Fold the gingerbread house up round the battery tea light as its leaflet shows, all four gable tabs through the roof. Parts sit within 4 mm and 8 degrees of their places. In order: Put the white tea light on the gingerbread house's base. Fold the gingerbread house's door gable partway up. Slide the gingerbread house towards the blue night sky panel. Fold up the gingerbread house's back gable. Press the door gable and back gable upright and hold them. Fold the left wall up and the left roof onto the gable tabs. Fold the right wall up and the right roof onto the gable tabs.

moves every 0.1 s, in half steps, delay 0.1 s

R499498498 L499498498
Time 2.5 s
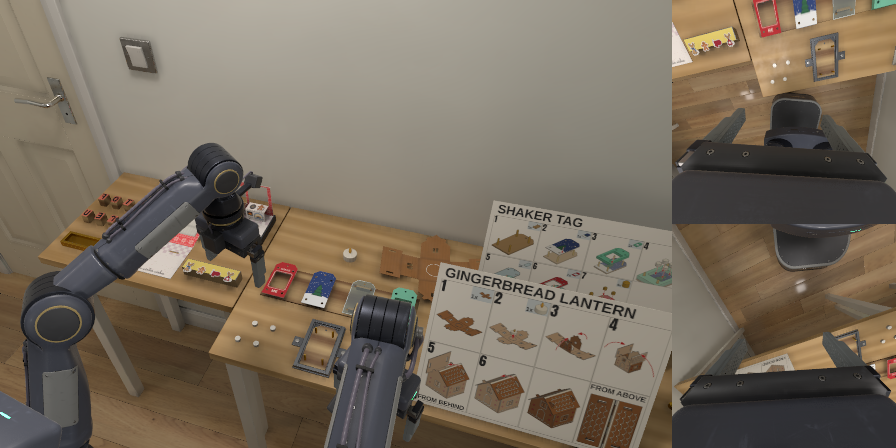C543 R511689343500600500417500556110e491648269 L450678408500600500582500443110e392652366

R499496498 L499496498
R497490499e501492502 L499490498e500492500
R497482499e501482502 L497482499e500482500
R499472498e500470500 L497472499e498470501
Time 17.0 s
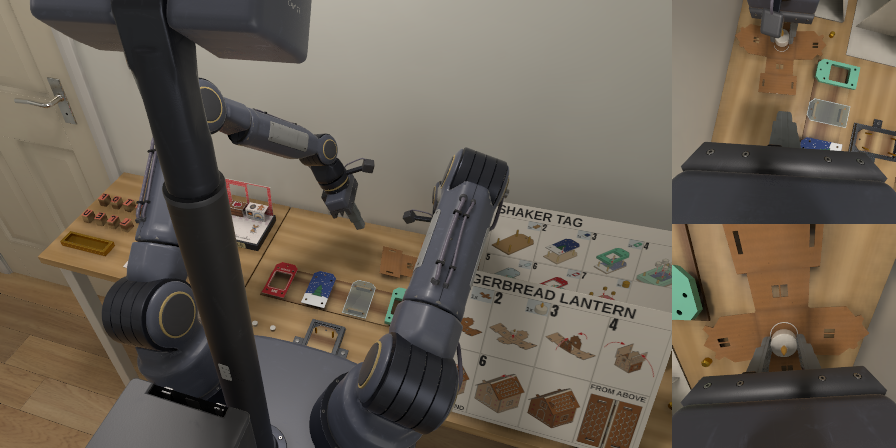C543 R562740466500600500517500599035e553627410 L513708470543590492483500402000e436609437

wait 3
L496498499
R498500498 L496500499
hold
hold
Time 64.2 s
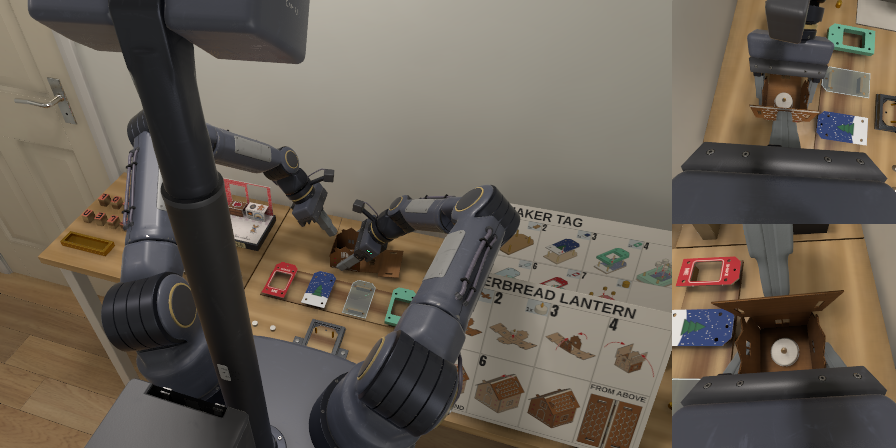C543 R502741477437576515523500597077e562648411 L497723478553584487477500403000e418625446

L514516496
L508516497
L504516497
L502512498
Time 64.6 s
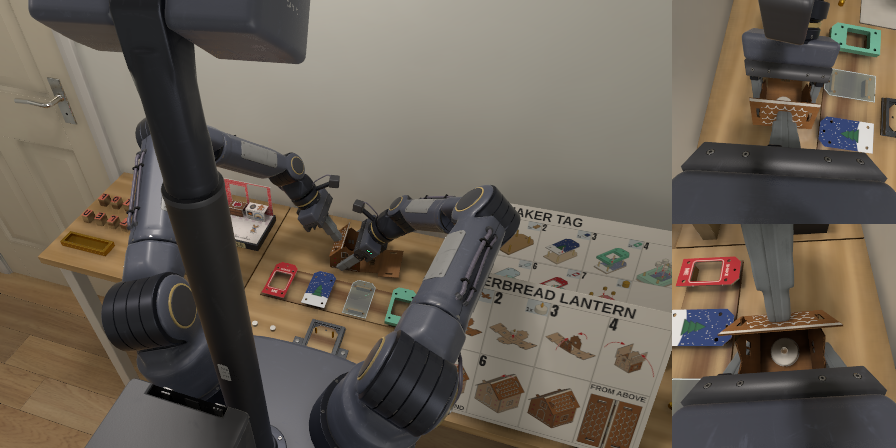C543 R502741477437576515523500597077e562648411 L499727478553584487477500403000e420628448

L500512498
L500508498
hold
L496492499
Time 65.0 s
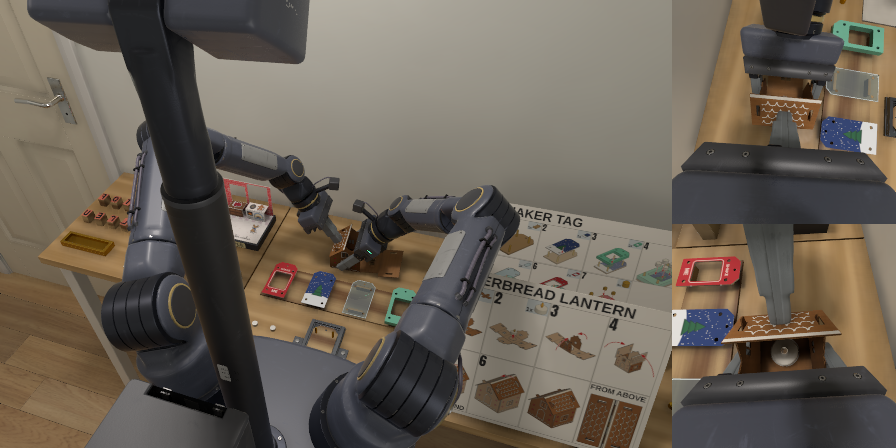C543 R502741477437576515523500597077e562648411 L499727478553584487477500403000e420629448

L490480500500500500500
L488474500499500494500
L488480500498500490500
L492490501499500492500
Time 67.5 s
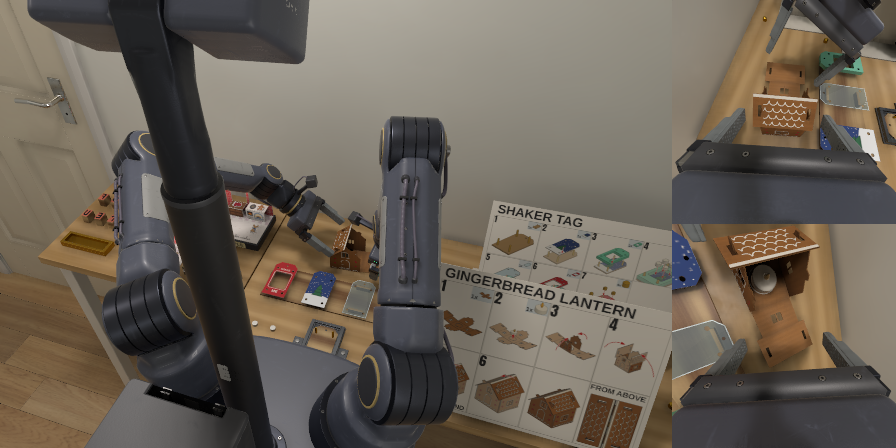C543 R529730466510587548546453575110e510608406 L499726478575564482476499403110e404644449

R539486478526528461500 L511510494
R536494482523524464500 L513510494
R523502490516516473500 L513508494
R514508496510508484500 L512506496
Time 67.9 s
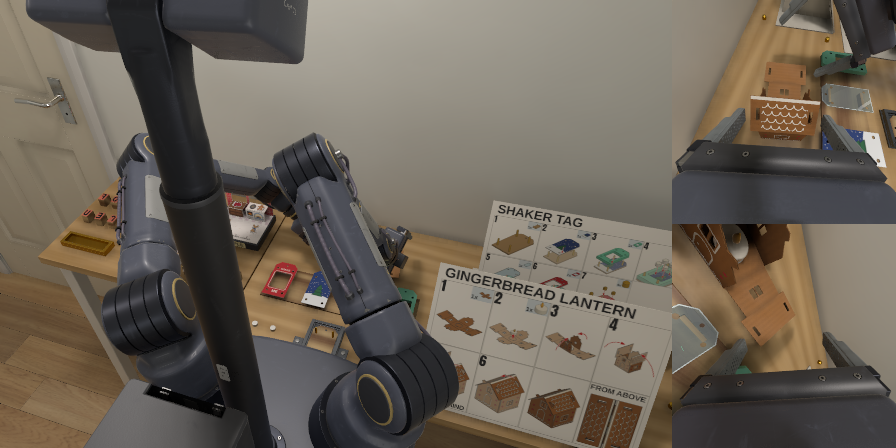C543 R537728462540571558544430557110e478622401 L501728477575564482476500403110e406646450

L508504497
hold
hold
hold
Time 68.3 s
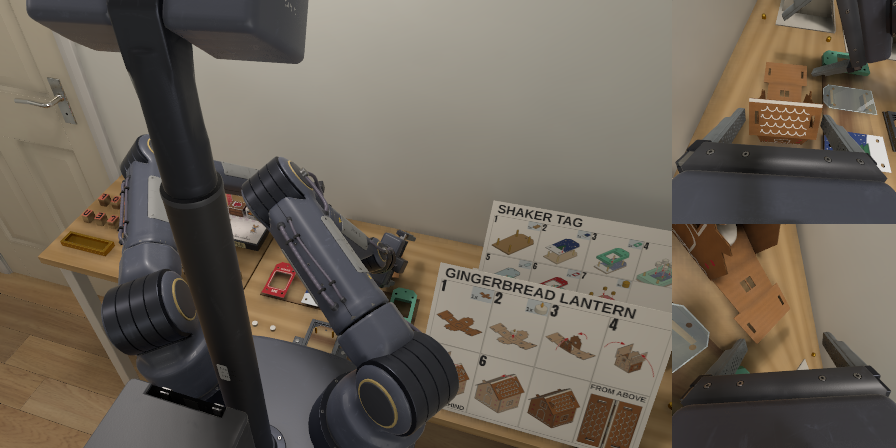C543 R538729462544568559542427554110e474625401 L503729477575564482476500403110e407646450

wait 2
R500502498
hold
R501502496
hold
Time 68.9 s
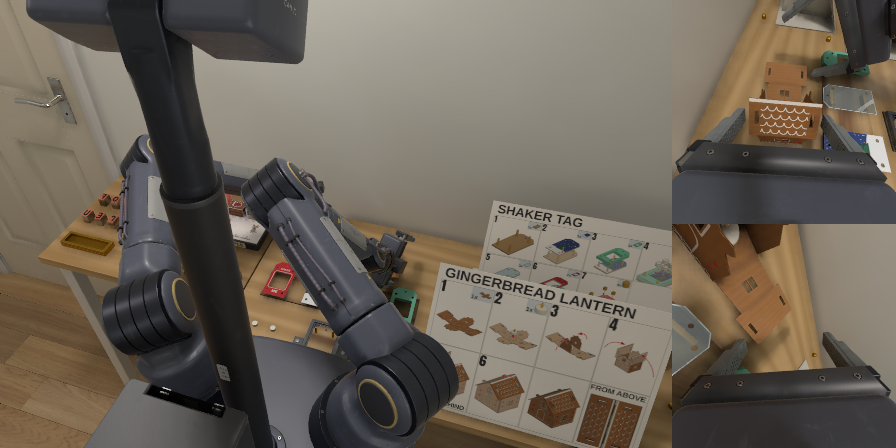C543 R538729462544568559542427554110e474626401 L502729477575564482476500403110e406646450

hold
R500504502500502498500 L502498498500500500484
R501510506
R502508512e497520507
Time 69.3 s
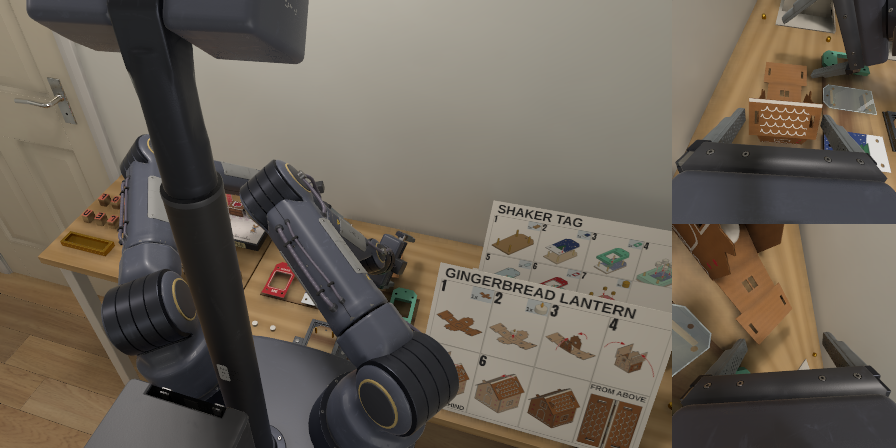C543 R538731462545568558541427554110e473628401 L502729477575564482476500403110e406646450

R507502517e506512509
R507498519e507506509
R506494515e509500507
R500476510500498502500e510480498
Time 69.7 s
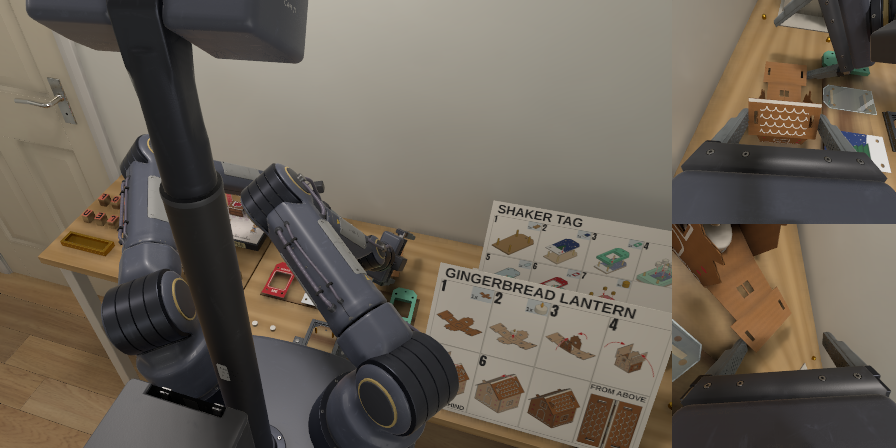C543 R539731466545568558541427554110e474629402 L503729477575564482477500403096e406646450

R493460505499496504500 L501500496
R483452509498488510500
R476454514495480519500
R473464522490472526500
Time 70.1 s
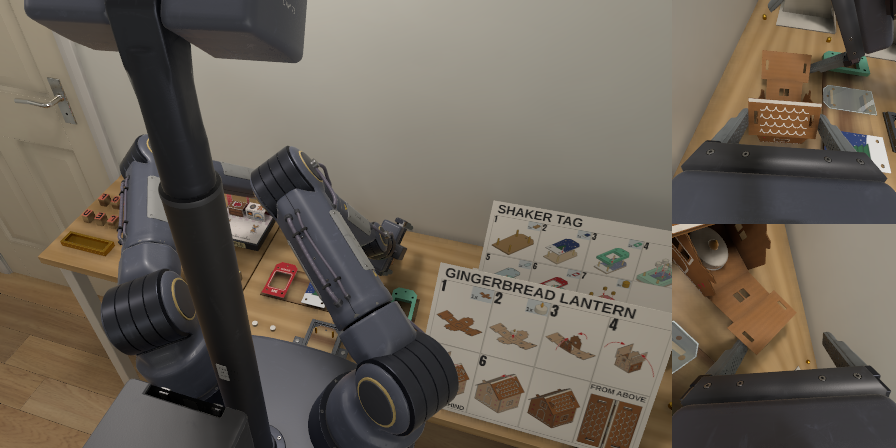C543 R535722468535572559542431559110e484615401 L503729477575564482477500403096e406646450

R470474525485468531500 L502500498
R464480530483464533500
R460486531483464533500
R458492531481466533500
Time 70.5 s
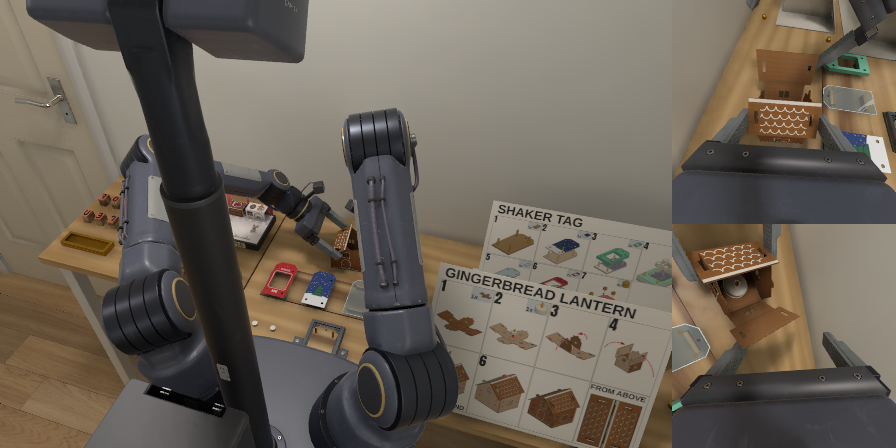C543 R528719474504584554539448576110e521602402 L503729477575564482477500403095e406646450

R460494531479468534500
R466496530479470532500
R470500527479472532500
R471506521480478527500
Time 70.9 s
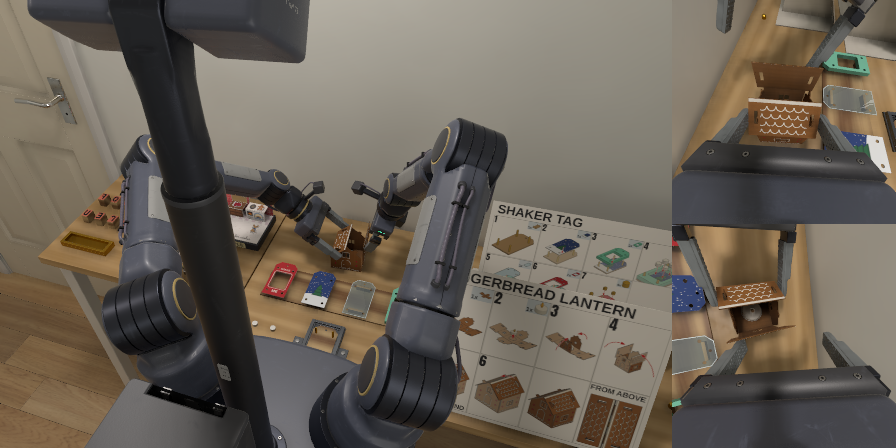C543 R521718481475589539530469590110e551612403 L503729477575564482476499403095e406646450

R473510518482482525500
R476514514483486521500
R481518509484490517500
R485520504488494514500
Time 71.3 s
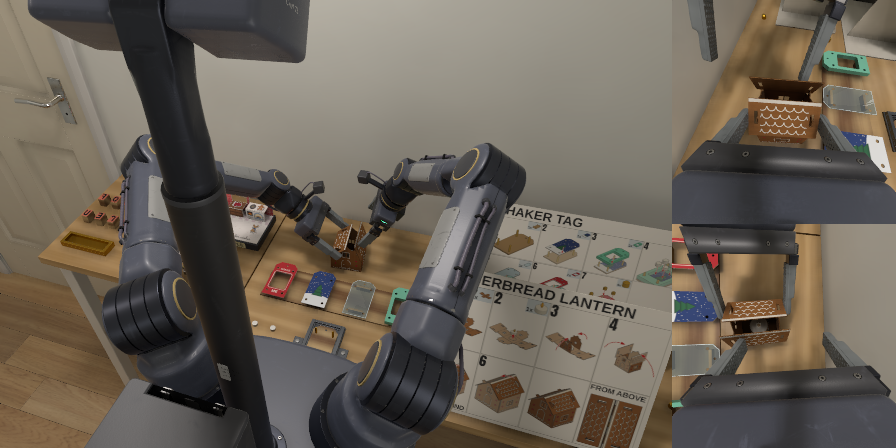C543 R516721484459588523524485596110e557626407 L503729477575564482476499403095e406646450

R488520502491498509500
R494518501495500505500
R496514501497500505500
R498514500
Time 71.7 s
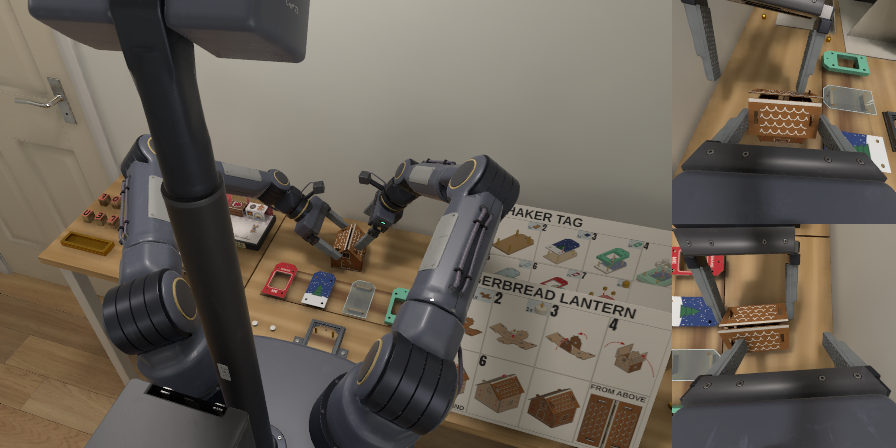C543 R514725485453587518523492597110e557632410 L503729477575564482476499403095e406646450

R500514498
R498510498
R500508498
R504494497501500496500
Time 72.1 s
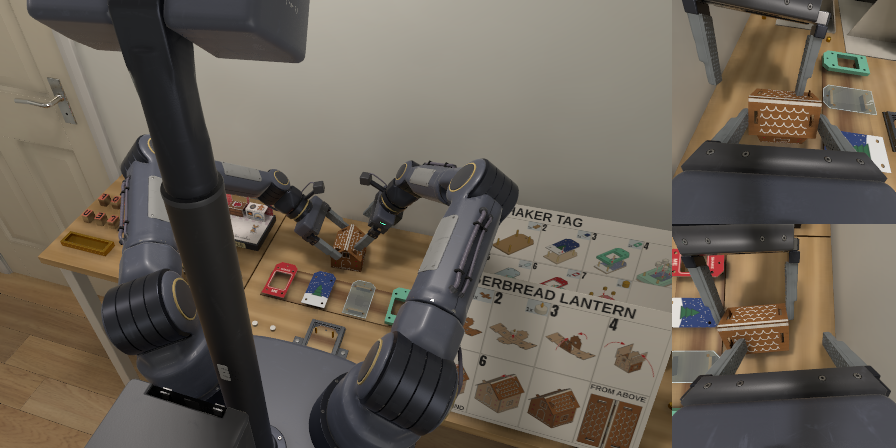C543 R514726485452586518523493597110e557633410 L503729477575564482476499403095e407647450

R510480496501500494500
R508474497
R506480497501502496500
hold
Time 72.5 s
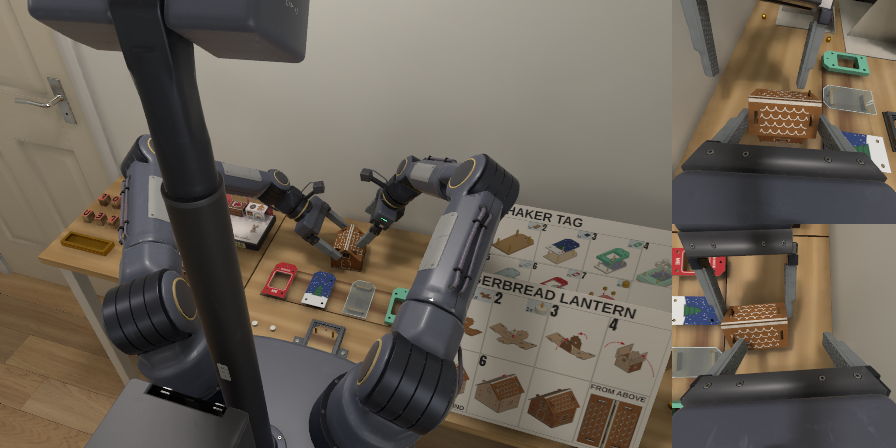C543 R515723485455588518523492597110e557629409 L503729477575564481476499403095e406646450

hold
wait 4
R502496498
hold
hold
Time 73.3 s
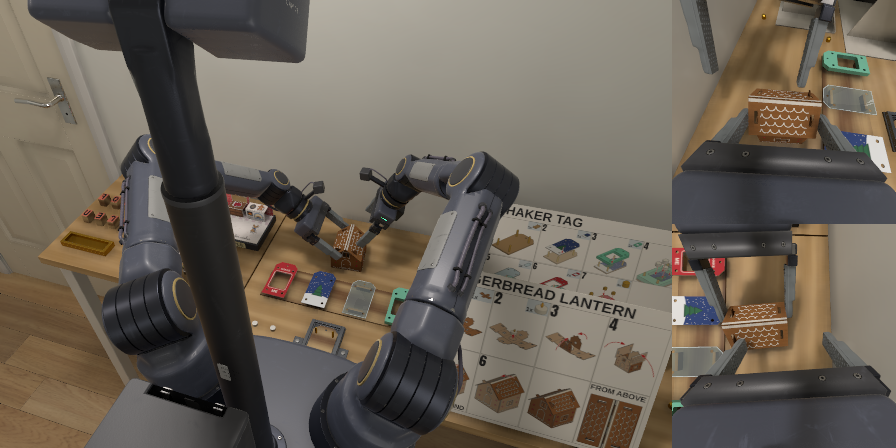C543 R516722485456588518524492597110e557629409 L503729477575564482476499403095e406646450

hold
R501492496500500498500 L500500498502500500515
R505486493499500496500
R507482493499500496500
R507482491499500496500
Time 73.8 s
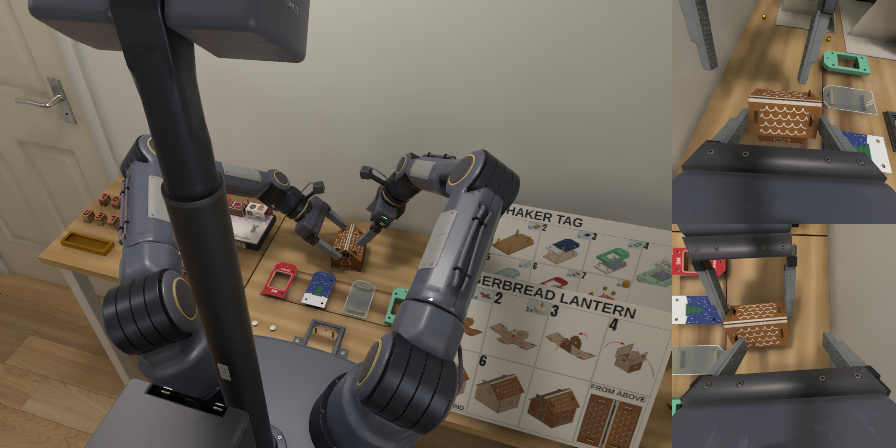C543 R516720484457589518524492597110e556626408 L503729477575564482476500403098e406647450

R507482491499500494500e499488494
R506482489499500494500 L498494498
R506480487499500492500 L482480503
R507476483498500490500 L464466506
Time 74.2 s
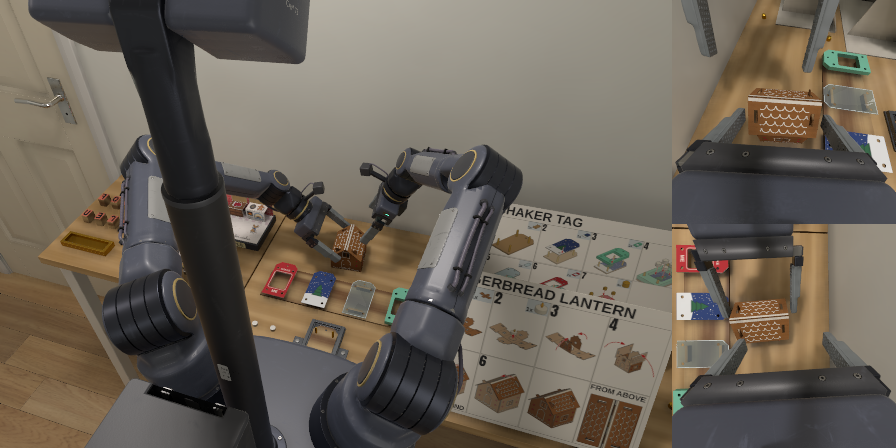C543 R518717482461590517523492597110e556622406 L502729477575564482476500403110e405646450

R506468471496502486500 L451456508501500504500
R508462460495502481500 L446452506501500508500
R509454454494502477500 L438442506504500515500
R511454454494502477500 L432436505506500523500
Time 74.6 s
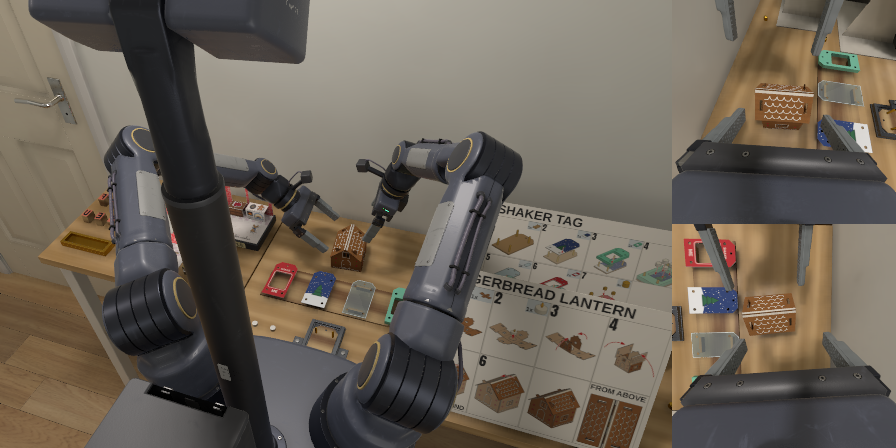C543 R519710476472595515523491597110e550611402 L492720479572567483477500403110e399634446

R508460458495502481500 L439442501506500525500
R507470469498500484500 L454456501503500522500
R505482481498500490500 L474474500502500512500
L492490499
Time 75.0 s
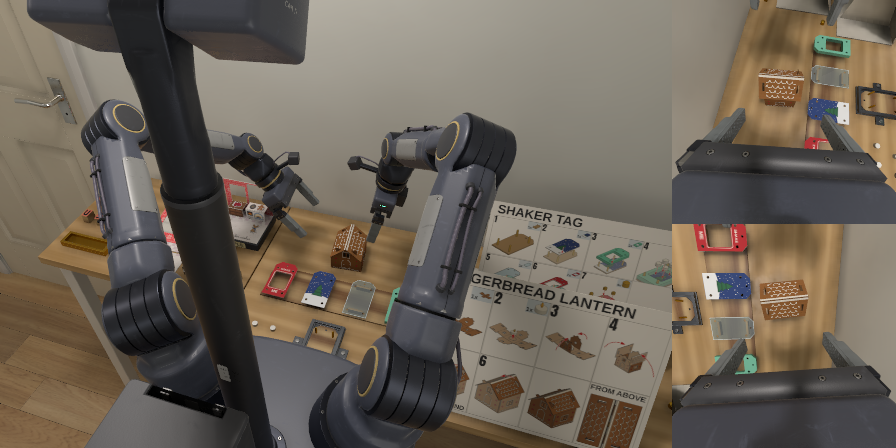C543 R521703469485598513523491597110e545602397 L480709480561578486477500403110e399620440

hold
R500498498
hold
hold
hold
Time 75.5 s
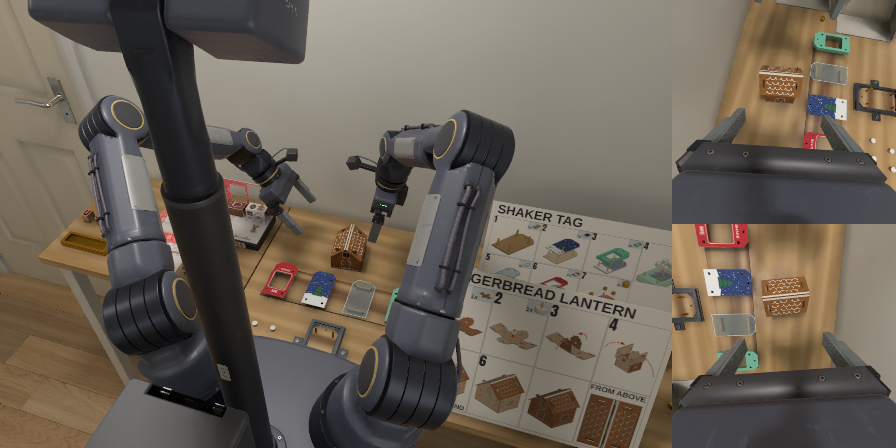C543 R521702469485598513523491597110e545602397 L480709480560578486477500403110e399620440

R498498498
hold
hold
hold
hold
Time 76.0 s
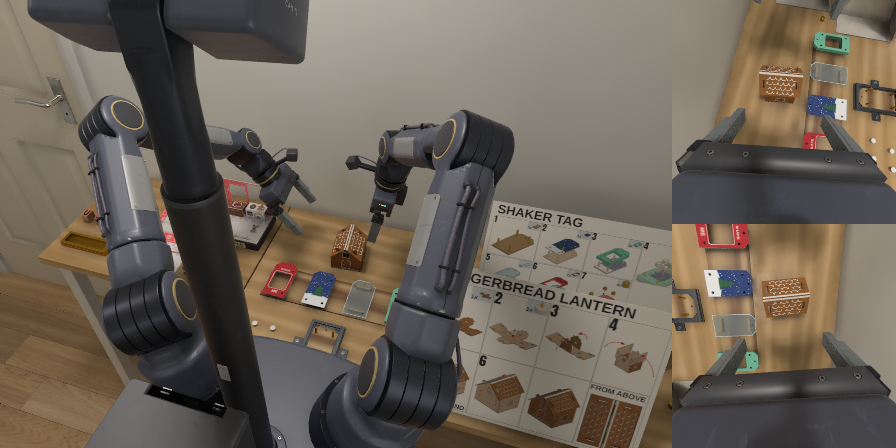C543 R521702469485598512523491597110e545602397 L480709480560578486477500403110e399620440

hold
hold
hold
hold
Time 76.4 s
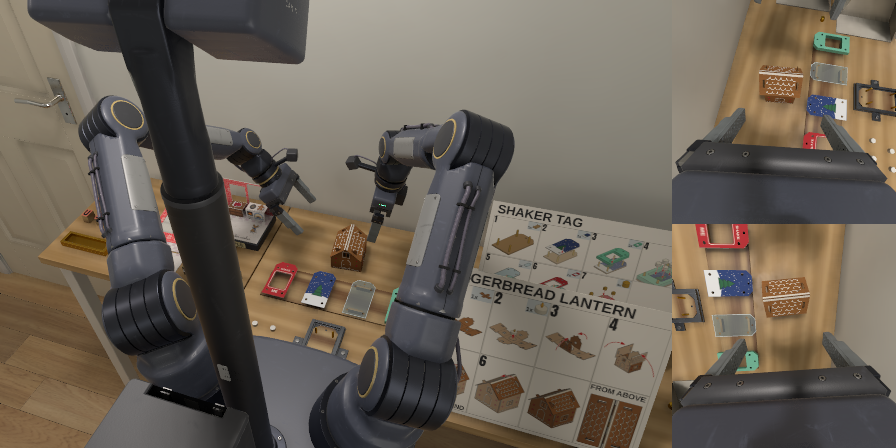C543 R521702469485598512523491597110e545602397 L480709480560578486477500403110e399620440

hold
hold
hold
hold
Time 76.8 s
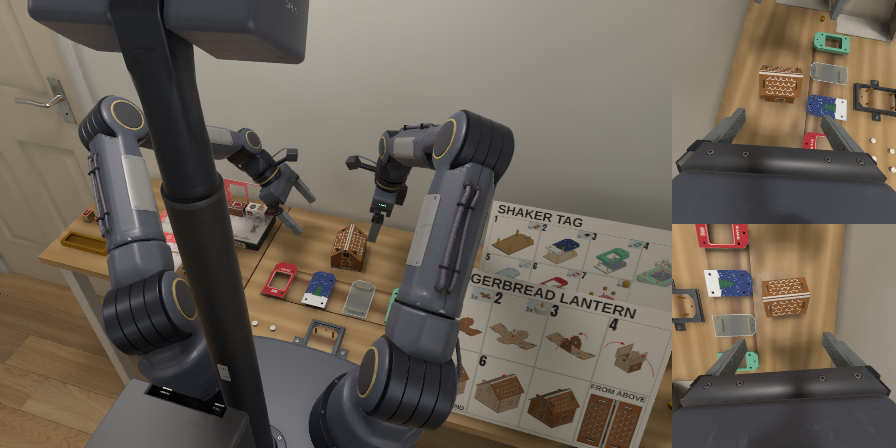C543 R521702469485598512523491597110e545602397 L480709480560578486477500403110e399620440

done
